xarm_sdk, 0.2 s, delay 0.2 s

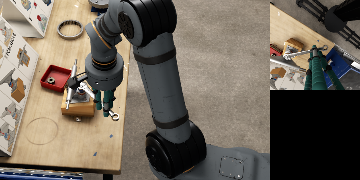R 385 -289 120, 0 0 -100, -96 29 0, 22. Camera 317 417 1076, -1 -63 -77, -100 -4 5
arm.set_servo_cartesian([385.0, -289.1, 120.3, 180.0, -0.2, -106.6])
arm.set_gripper_position(146)

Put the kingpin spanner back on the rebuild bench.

arm.set_servo_cartesian([396.3, -282.3, 120.6, 180.5, 0.2, -112.0])
arm.set_gripper_position(7)
